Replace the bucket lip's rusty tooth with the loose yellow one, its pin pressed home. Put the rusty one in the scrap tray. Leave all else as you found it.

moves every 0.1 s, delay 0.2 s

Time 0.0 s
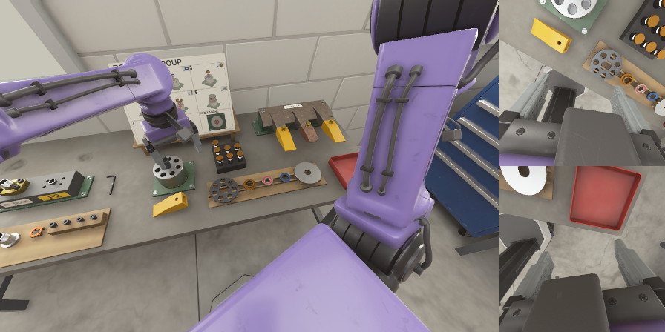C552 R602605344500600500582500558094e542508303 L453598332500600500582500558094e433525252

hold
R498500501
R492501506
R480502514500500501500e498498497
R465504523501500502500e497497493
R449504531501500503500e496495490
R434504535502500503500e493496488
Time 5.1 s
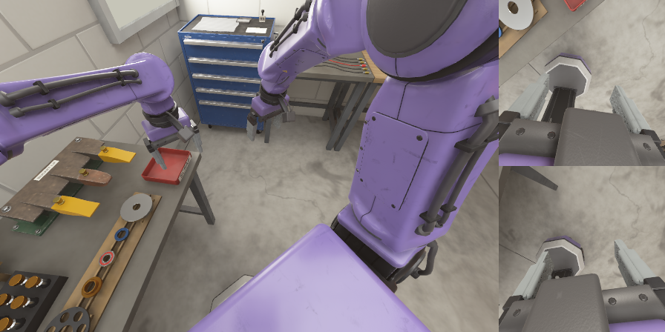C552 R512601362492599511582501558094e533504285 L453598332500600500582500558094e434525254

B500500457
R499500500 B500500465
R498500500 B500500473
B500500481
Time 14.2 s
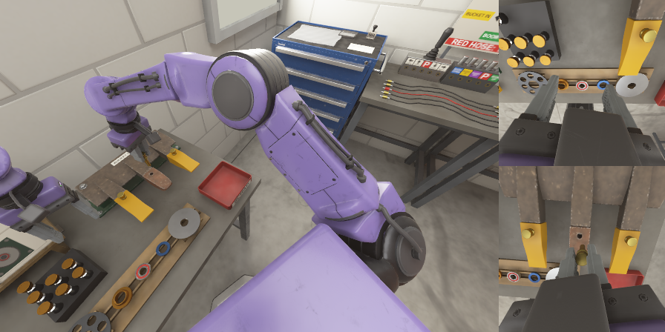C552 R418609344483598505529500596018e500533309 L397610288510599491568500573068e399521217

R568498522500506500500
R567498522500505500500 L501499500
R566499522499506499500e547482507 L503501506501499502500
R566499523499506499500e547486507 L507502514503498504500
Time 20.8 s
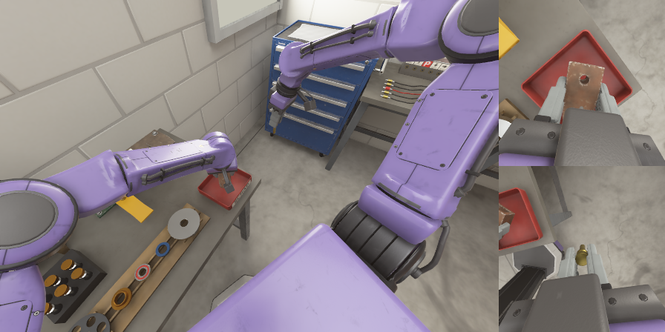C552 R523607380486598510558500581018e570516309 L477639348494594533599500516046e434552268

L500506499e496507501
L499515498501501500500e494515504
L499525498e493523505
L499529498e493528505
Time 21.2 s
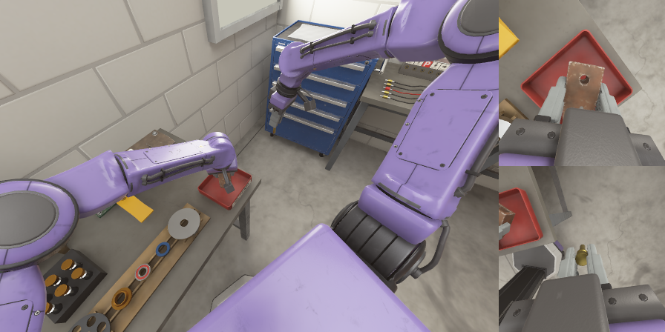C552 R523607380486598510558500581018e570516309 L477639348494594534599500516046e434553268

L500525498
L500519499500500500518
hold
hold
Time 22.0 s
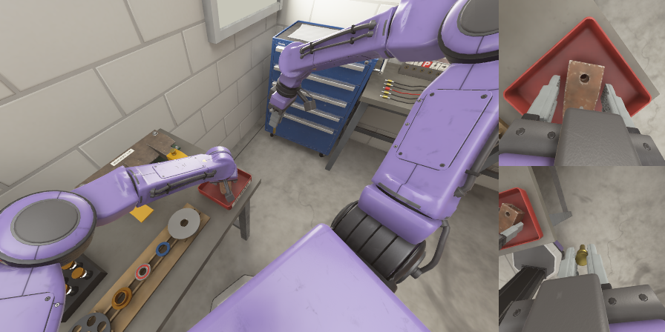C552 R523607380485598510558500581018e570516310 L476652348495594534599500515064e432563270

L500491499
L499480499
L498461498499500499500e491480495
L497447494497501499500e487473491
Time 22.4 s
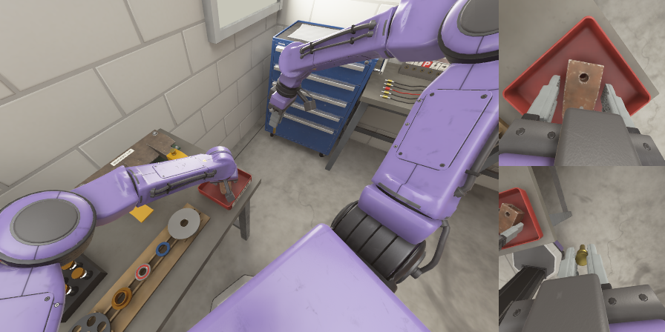C552 R523607380486598510558500581018e570516310 L477649347495594534599500515064e432562269

L494438489494503499500e483471488
L491436483492505499500e482471487
L485441474490506499500e475472482
L479449465491506499506e470472478
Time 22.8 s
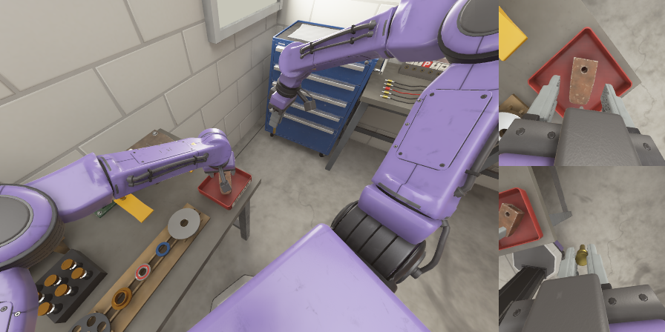C552 R523607380485598510558500581018e570516310 L475633345496595531599500513064e428554267

L472465455492506500500e462474472
L467479448494506500500e456479466
L463491444495506500500e453484462
L461498442496506500500e453489458
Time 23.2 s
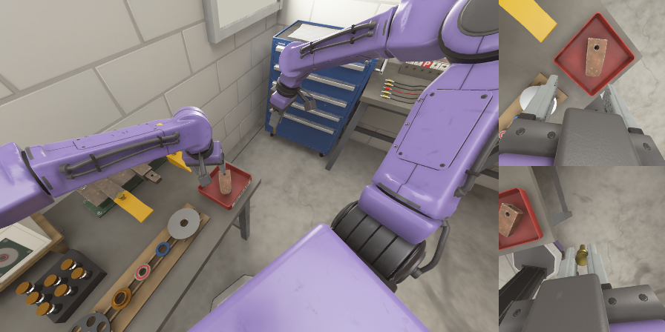C552 R523607380485598510558500581018e570516310 L467616330499598521600500504070e414543256

L460500442497505500500e455493455
L460501443497505500500e457497452
L457501446497505500500e460501449
L454501448496506501500e462505446
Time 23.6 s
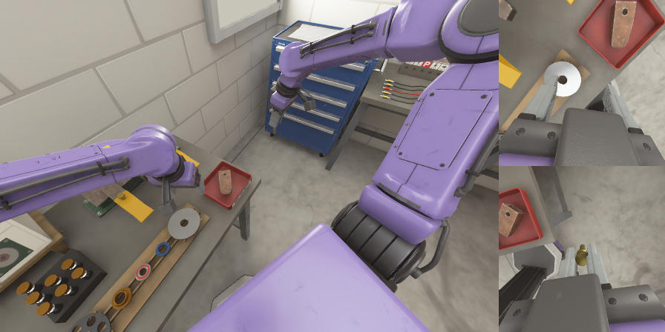C552 R523607380485598510558500581018e570516310 L453615311501598518600499498070e398539241

L451501451496506501500e465509443
L448501454496506501500e469513441
L445501458496506501500e473517440
L443501461496506501500e478520440
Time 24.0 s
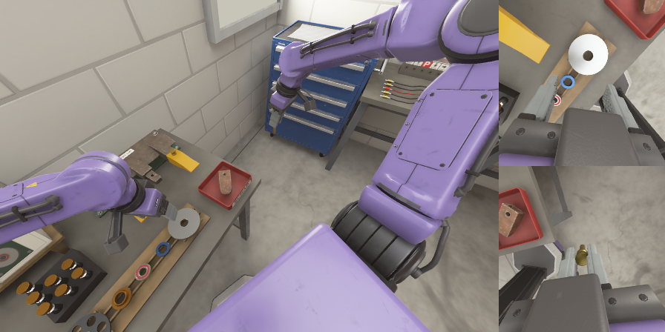C552 R523607380485598510558500581018e570516310 L439615295502599515600500491070e388541226

L441501464496506501500e482524441
L441501465496505500500
L442501463497505501500
L444501459497506501500
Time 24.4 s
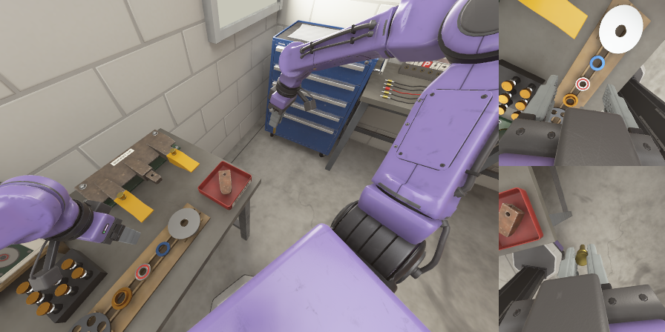C552 R523607380485598510558500581018e570516310 L417615281502599511599500483070e378550200

L450501453498506501500
L455500448498506501500
L463501443499505501500
L470501439499505501500
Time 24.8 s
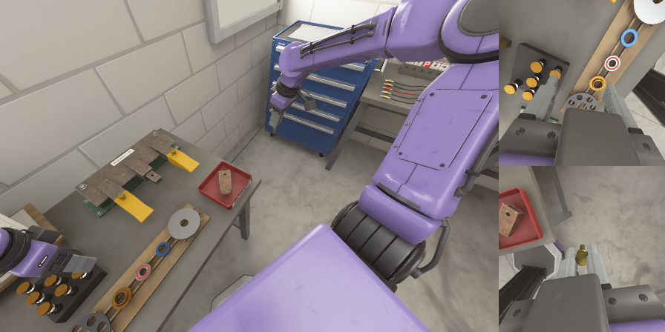C552 R523607380485598510558500581018e570516310 L399615265503600510597500476070e379560178

L479501435500504500500
L485501433500504500500e541557443
L489501433500504500500
L491501432500504500500
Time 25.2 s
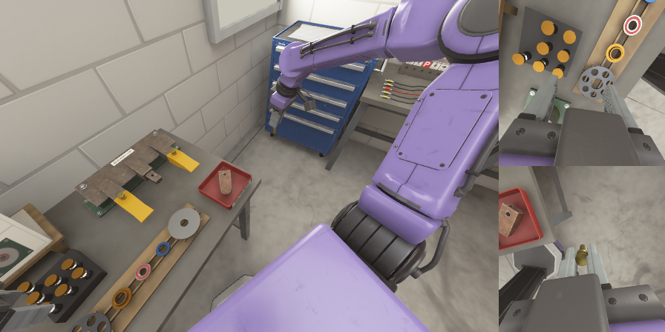C552 R523607380486598510558500581018e570516310 L391615246503599510596500472070e386574161

L491501432500504499500
L492501432500504499500
L491502432500504499500e563517468
L492503432500504500500e565505470
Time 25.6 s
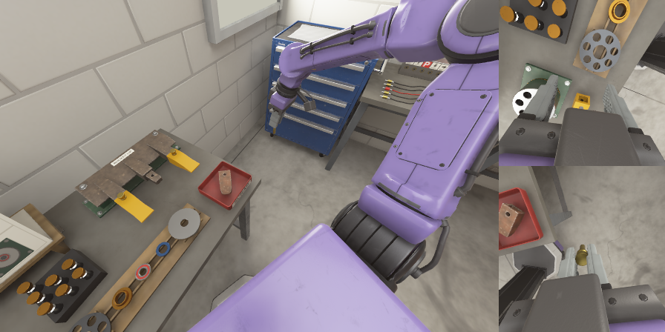C552 R523607380485598510558500581018e570516310 L387615220504599512594500466070e410595141

L490511434499505500500e562498475
L490519439499505500500e557499483
L490526453498504500500e542501491
L492529467498503500500e531494493
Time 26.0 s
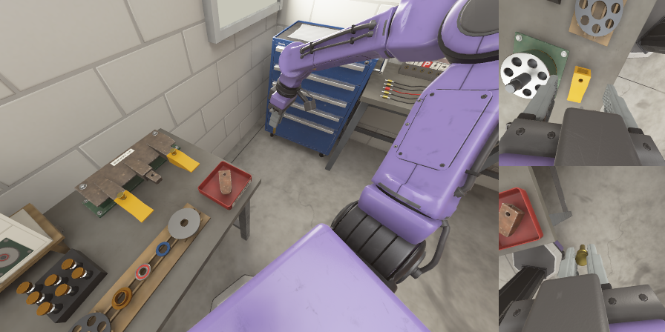C552 R523607380485598510558500581018e570516310 L385617200505599513592501462070e427597134

L494529479497503500500e522461486
L494528483498503500500e518429482
L493526486498503502500e510431487
L493524488499503502500e505454494
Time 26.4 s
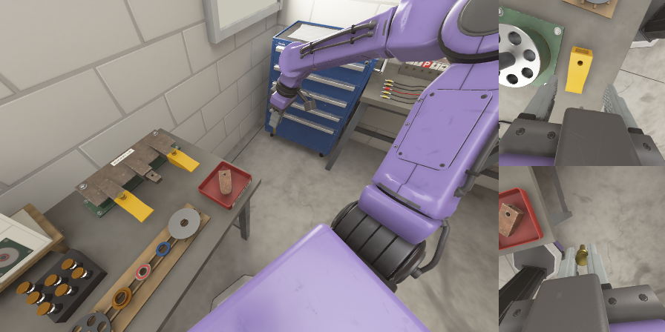C552 R523607380486598510558500581018e570516310 L382628188506599511590499457070e441587128

L495517493499502502500
hold
hold
hold
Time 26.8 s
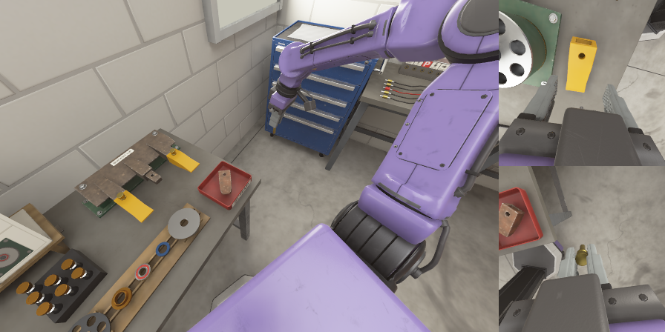C552 R523607380486598510558500581018e570516310 L380634185505599509589500455070e442575127

hold
R500500500 L501508503500499500494
L501519506
L501533510
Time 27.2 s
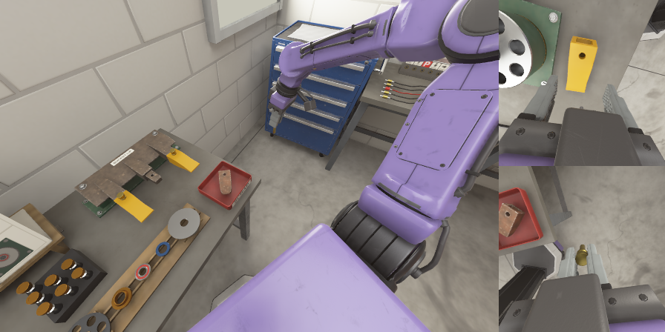C552 R523607380485598510558500581018e570516310 L380635185504599509589500455070e442576127

L502540511e488507502
L502539510e486500502
L503532507e488492501
L502519504
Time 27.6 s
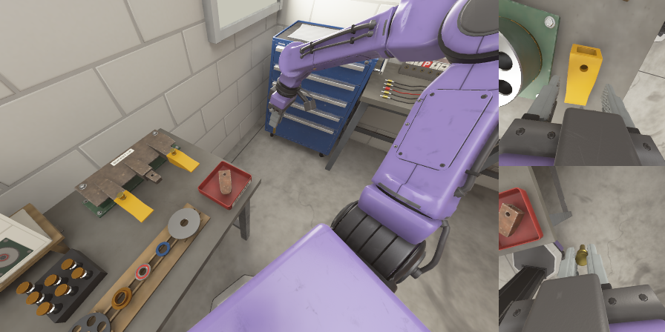C552 R523607380486598510558500581018e570516310 L381646188505599509590500456064e440578127

hold
hold
L500500499500499500460
L500500500500499500460
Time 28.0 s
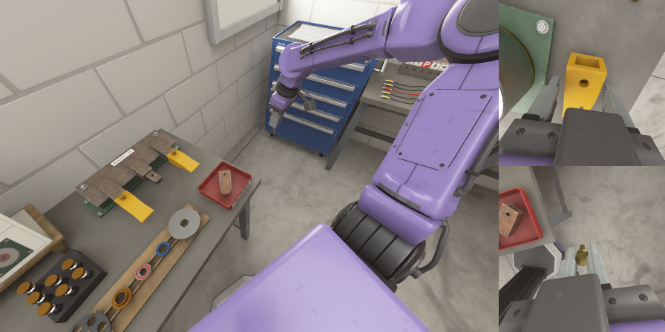C552 R523607380486598510558500581018e570516310 L381653190505599509590500456064e436577128

L500500500500500500460
L500500500500500500490
L500500500500500500490
L500500500499500500490
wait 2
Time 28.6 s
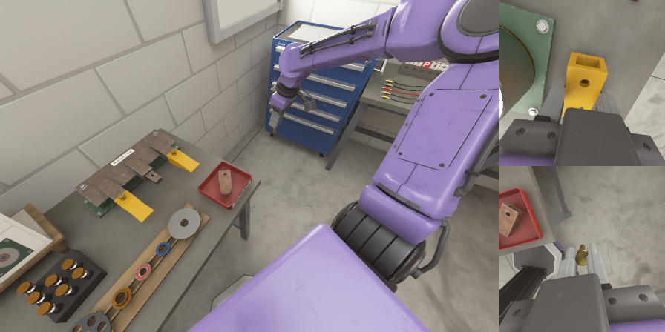C552 R523607380486598510558500581018e570516310 L381653190504599509590500456046e436576128

L500500500500500500500
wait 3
L500491500
L500480500
L500460501500499500500
L502443503500498500500
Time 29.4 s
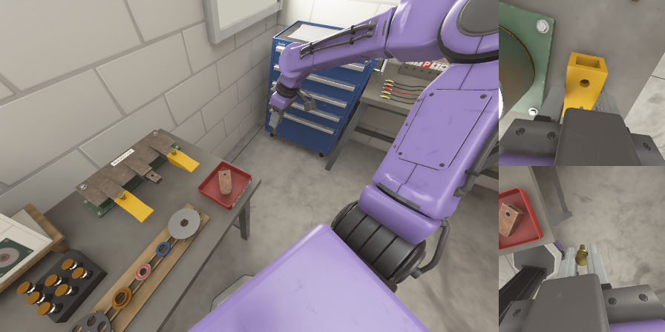C552 R523607380486598510558500581018e570516310 L381652190504600509590500456046e436576128

L504433507501495500500
L505432512502492499500e503480501
L506435519502489499500e498478502
L506439527502488499500
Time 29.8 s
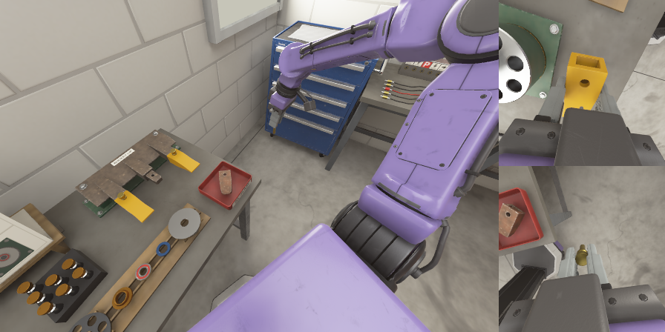C552 R523607380486598510558500581018e570516310 L382636191504599509591500458046e439570127

L505450540501487500500
L504463552500486500500
L503479562499487501500
L502490566498488501500
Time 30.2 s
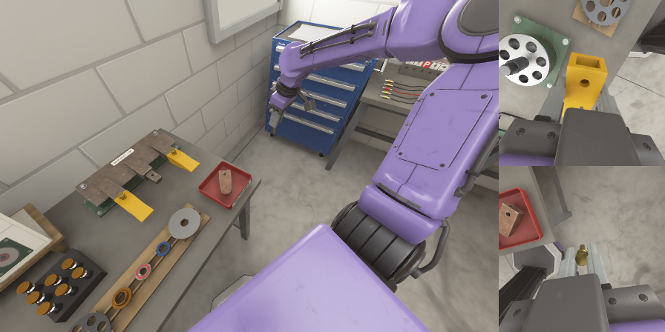C552 R523606380486598510558500581018e570516310 L384613201504599512597500474046e432559130

L501496567498488501500
L502498567498488500500e424511544
L502498567499488500500e425530551
L503498568498488500500e426545563
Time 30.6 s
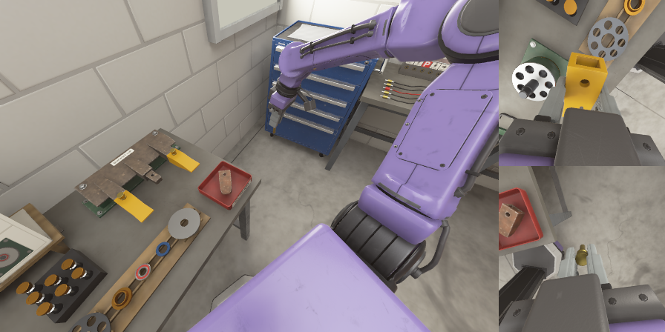C552 R523607380486598510558500581018e570516310 L384610224501600509599500489046e407556141

L507498567498487500500
Re500500500 L513497566497486501500e448540578
L523497562497484501500
L533496557496483501500
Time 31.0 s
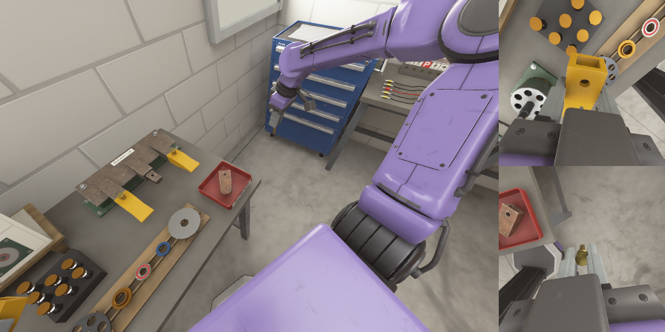C552 R523607380486598510558500581018e570516310 L386610247501600506600499504046e384572164

L544497549496482500500
L551497543496481499500
L555498540496481498500e494498566
Re500500501 L554497540496480498500e500496567
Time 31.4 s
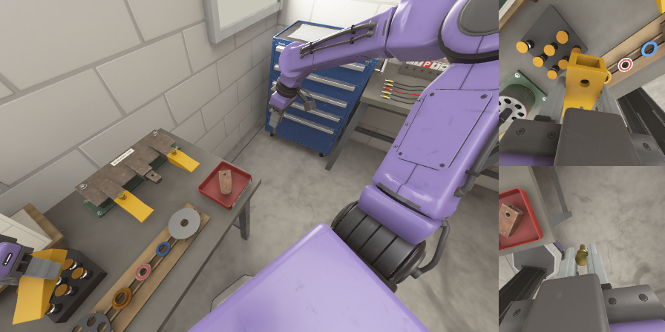C552 R523607380486598510558500581018e570516309 L397610266500600501597500525046e376576190

L551497544496481498500e505492569
L546497548496481498500e510490567
L540498553496482498500e516491566
L535497557497482498500
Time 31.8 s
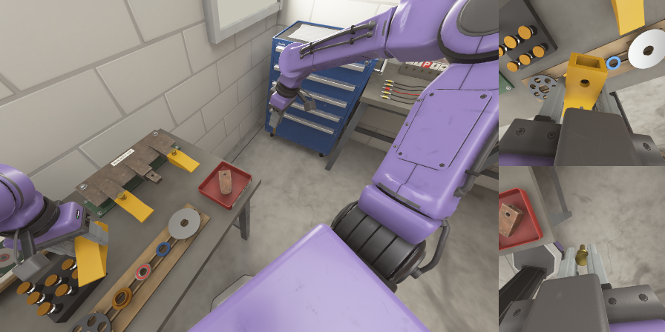C552 R523607380486598510558500581018e570516310 L415610281502600496588500547046e376574214

L530497560497483498500
L528498561498483497500e530493556
L525504560498483497500e533500552
L523513558499483497500e533509546
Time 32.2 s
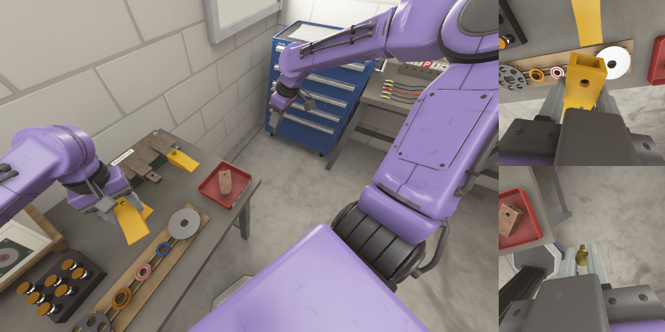C552 R523607380486598510558500581018e570516310 L427610301506599492576501565046e385571236

L517529550499484498500e531514537
L511543541500485499500e526524527
L504551530500487500500e520530517
L498550523501490500500e515528511
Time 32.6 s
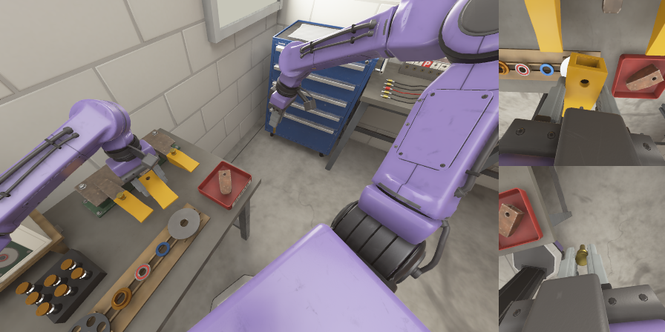C552 R523607380486598510558500581018e570516309 L435616321511599491561500579046e396576250

L493540516501494499500e510522506
L490529511
L492514505500499500500
L495504502
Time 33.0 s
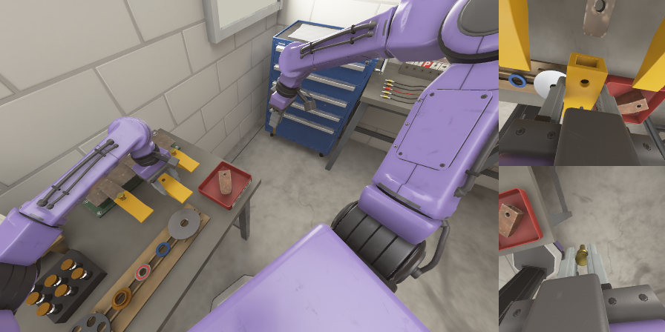C552 R523607380486598510558500581018e570516309 L435632328512599492552500585046e400583253

L499499499500500500500
hold
hold
hold
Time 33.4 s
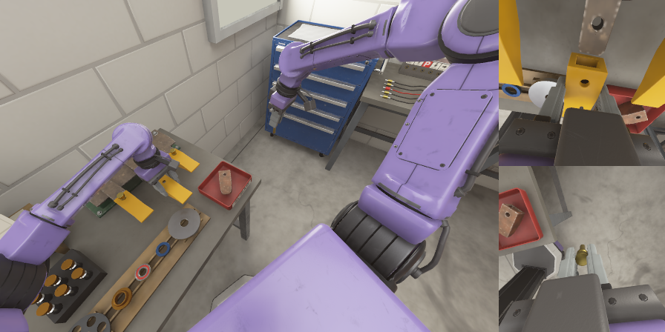C552 R523607380486598510558500581018e570516309 L433636330512599493552500586046e401585254

hold
L496497502
L492497505
L488497507
L488498507
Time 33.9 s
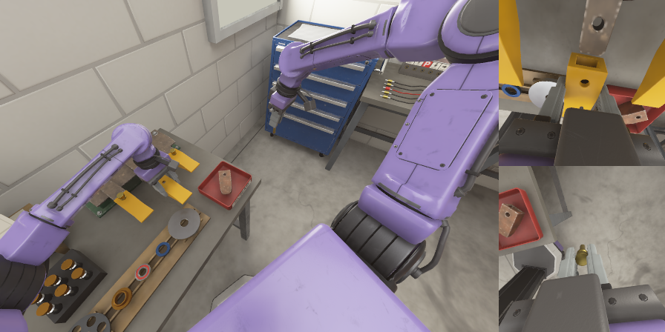C552 R523607380486598510558500581018e570516309 L433636330512599493552500586046e401585254

L488498507
L489497506
L488497507
L488497507
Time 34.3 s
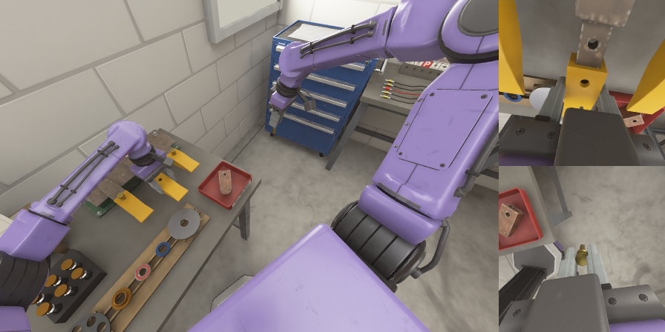C552 R523607380486598510558500581018e570516309 L429636332512599492552500586046e402584255

L488497507
L488497506e505502502
L489497506e506501504
L489498506
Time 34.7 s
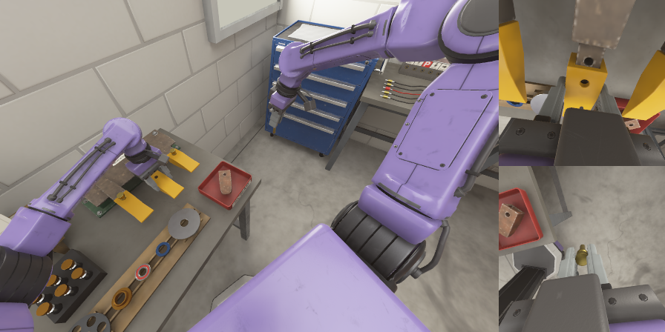C552 R523607380486598510558500581018e570516309 L424636335512599493552500586046e404583256

L489498507
L490498506
L493497503
hold
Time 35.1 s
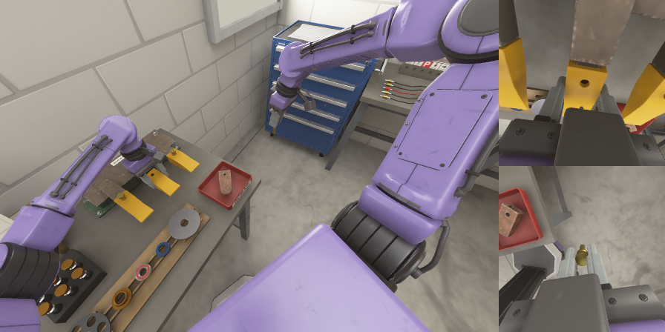C552 R523607380486598510558500581018e570516309 L420637338512599493552500586046e406584258

hold
hold
hold
L499498500500500500500
hold
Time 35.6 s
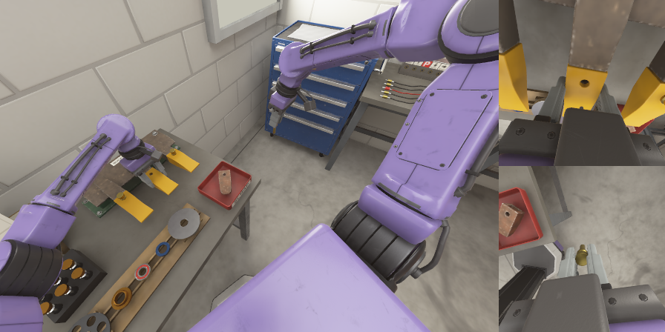C552 R522607380485598510558500581018e569516310 L419637338512599492552500585046e406583259

hold
hold
L500497500
hold
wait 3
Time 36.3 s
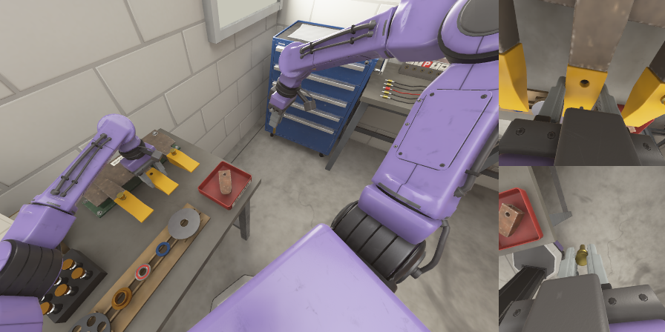C552 R523607380486598510558500581018e570516310 L419637338512599492552500585046e407583259

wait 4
R491499496500499500500 L500499500500500500522
R480499493500498500500 L501498499
R462499486500496500500 L501493498500500501500
R447499482500495500500 L501482496
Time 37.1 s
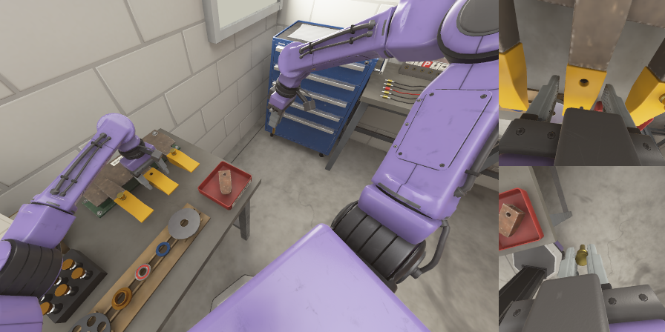C552 R520607379485598510557500582018e568515310 L419636338512599492552500585068e406583259

R436498478500494501500 L502466490
R434498477500494501500 L503455480501501500500e477482484
R434498476500494501500 L494459464500503500500e465486471
R434498477500494501500 L482469451500506500500e457491459
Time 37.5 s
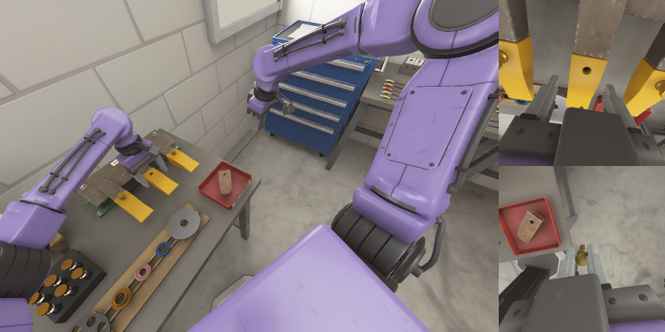C552 R500607372485598509552500585018e557513311 L420627335511599493552500585068e403578256

R433498477500494501500 L471481442499507499500e455494451
R432498477500493501500 L467484439499507499500e459497448
R433498477501494501500 L467486439499507499500
R434498477501494501500 L469486439499507500500
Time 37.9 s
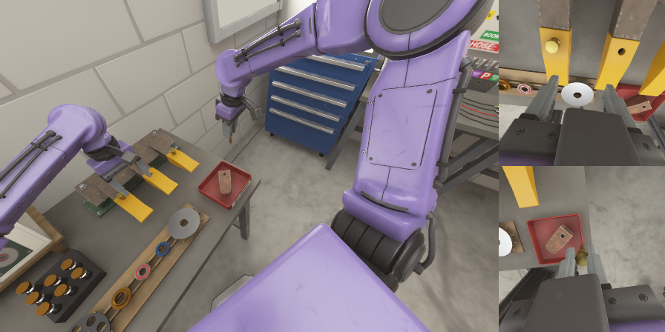C552 R480606365484598508546500589018e546513312 L414618320511599493557499582068e391576245

R434498477500494502500 L469486440499508500500e474492443
R434498477500493501500 L470486442498507500500e480495446
R434498477500493501500 L474490452498506499500
R433498478501494501500 L481492465498504499500
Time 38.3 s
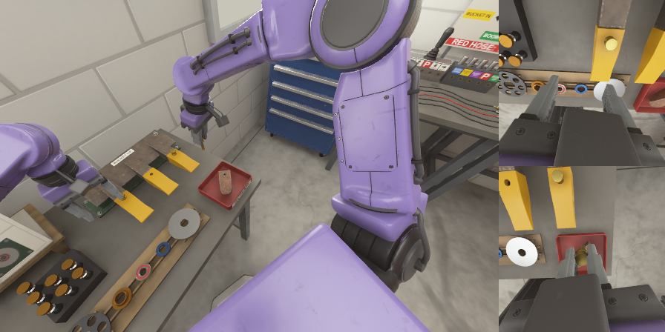C552 R454606356483598506538501592018e527517311 L402612297510599492565499576068e378574221

R433500478500494501500 L490496480
R435504479500494502500 L496498491499501500500
R440515480500495501500
R446526483501497501500
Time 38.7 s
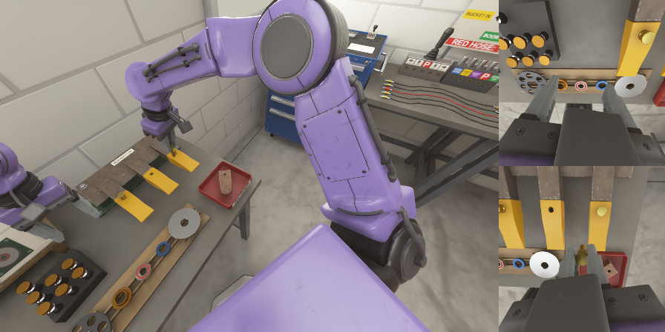C552 R431606348482598505531501595018e511524310 L397610288510599491568500574068e376573212

R459530487501498501500
R473526492
R488516497
hold
